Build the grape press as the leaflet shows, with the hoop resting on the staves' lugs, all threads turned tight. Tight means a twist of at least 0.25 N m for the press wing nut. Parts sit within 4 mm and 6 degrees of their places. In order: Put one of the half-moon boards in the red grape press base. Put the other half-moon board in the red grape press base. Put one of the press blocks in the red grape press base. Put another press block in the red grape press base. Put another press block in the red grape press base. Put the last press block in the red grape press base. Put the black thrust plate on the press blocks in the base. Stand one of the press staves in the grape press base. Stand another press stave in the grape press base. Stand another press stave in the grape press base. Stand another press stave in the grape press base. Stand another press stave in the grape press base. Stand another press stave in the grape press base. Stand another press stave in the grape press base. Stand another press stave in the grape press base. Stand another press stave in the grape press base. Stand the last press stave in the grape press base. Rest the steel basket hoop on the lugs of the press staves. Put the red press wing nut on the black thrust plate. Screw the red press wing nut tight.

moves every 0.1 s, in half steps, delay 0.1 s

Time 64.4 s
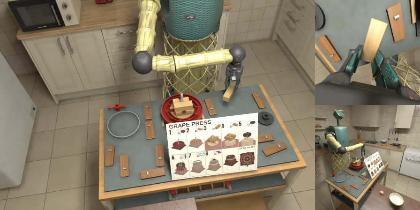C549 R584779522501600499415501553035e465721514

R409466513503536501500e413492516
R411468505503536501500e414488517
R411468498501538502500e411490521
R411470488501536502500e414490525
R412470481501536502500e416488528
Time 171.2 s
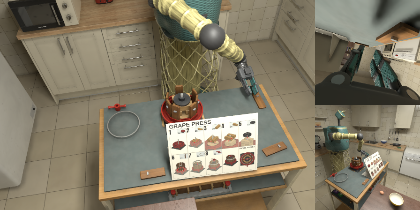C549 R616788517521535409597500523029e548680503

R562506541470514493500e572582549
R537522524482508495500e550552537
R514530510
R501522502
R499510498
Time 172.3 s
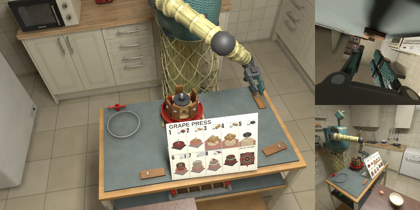C549 R627792524514517403599500515029e564698513

R500500500
R499500498
hold
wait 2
R498514497e491522497
R496528493498502501500e481544493
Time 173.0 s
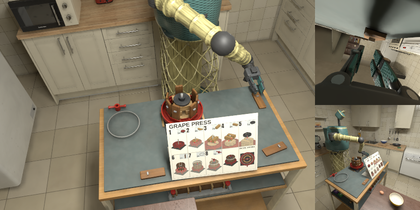C549 R627792524515517403599500515029e563698513

R495530496
R499524498
R501512502
hold
hold
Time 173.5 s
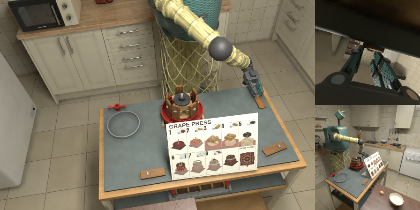C549 R626798523513516402599500514029e561706513

R500502500501500502478
hold
R500502500
hold
hold
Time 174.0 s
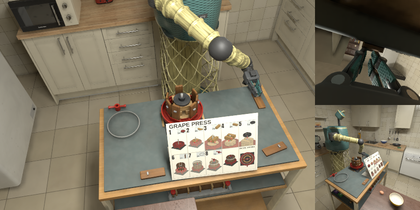C549 R626798523513517402599501514015e561706513

hold
R491478494504500500500
R477454486510500501500
R451444472521500503500
R429452460531500504500e402426437
R419456447534500504500e382420435
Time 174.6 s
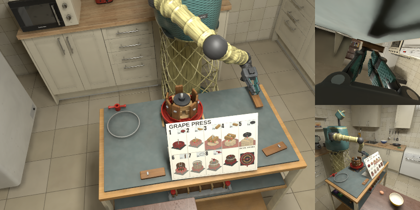C549 R619790519513528405599501514015e553698506

R419458445534500504500
R422460441535500503500
R424464437535500506500
R425464434535500506500e350426470
R426466433534500504500e353428482
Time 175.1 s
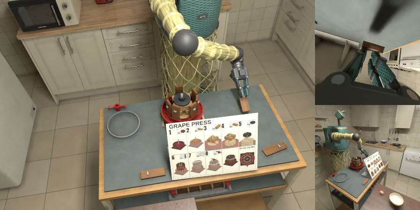C549 R597779504511558419599501514015e517677492

R430466431534500504500
R429466429534500504500
R429466429534500504500
R429466429534500504500
R430468431534500504500
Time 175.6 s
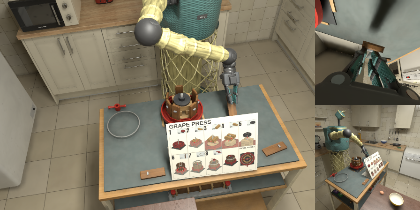C549 R577770485509581441599500514015e478660491

R426468433534500504500
R424468437533500507500
R422468441532500506500
R418468443534500504500e416492528
R413470449535500506500e422502526
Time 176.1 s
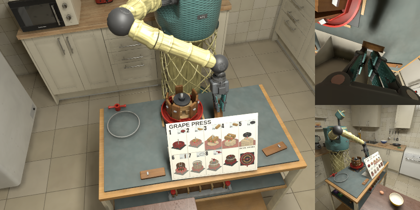C549 R557762468505595470599499514015e450651499

R408470457533500507500e431506525
R406472465533500507500
R403474474535500506500
R401478483533500507500
R407490488530500507500
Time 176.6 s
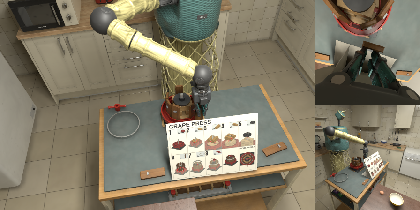C549 R531754459501600501599499514015e431653506

R417502494528498506500
R452516502
R482526509505500504500
R500520512
R504508507
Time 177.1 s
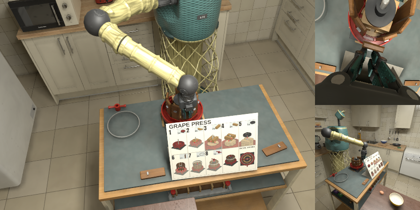C549 R516757458498599517599499514015e423656509

hold
hold
R500500500
hold
hold
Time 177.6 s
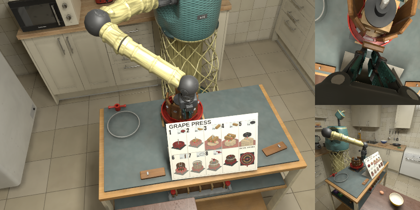C549 R517758459498599517599499514015e423657509

hold
hold
hold
R499510513
R499520524
R498524527502502499500
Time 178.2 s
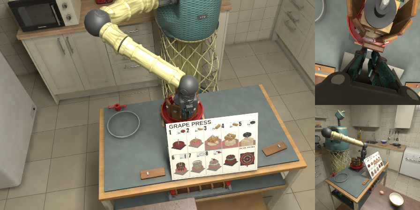C549 R516759460498599517599500514015e423657509

R498522523e489516502
R497522514
R499518503
R502514499
R502512496
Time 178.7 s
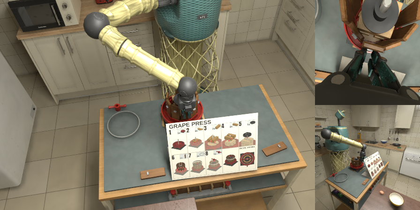C549 R516765464499598518599499513015e421660509

R502516499
R501518502
R499520503
R501520502
R501512502
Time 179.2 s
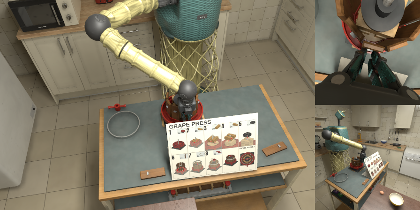C549 R516770464499598518599499513015e422662508

hold
hold
hold
R500500500500500500511
hold
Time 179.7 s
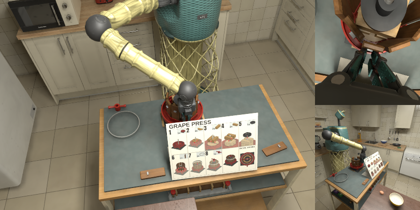C549 R516771464499598517599499513015e422662508

hold
hold
R500494500
R494470494500496500500
R481446486498490501500
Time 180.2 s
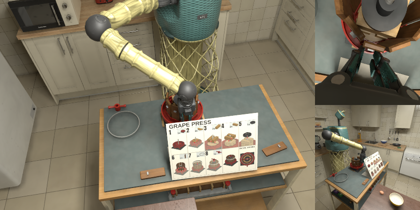C549 R516770464499598518599499514026e422662508

R455436479497478499500
R432436472496468500500
R423438469496462500500
R423440469497462499500e452494536
R426448466497462499500
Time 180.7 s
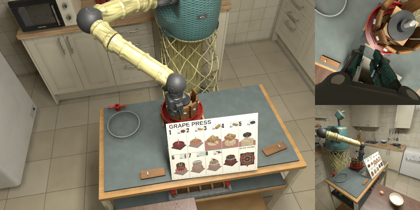C549 R500753457495599514592499539026e413657516

R429458463496462500500
R435472458496462500500
R442484454497462499500
R448500448496462498500
R452514443496462498503
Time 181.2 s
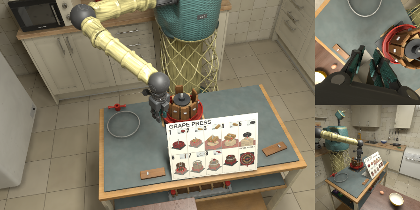C549 R482745445493599509573499569026e404657523

R458528439496462498500
R464538433496462498500
R470550431496462498500
R474558429496462498500
R476566430496462498500
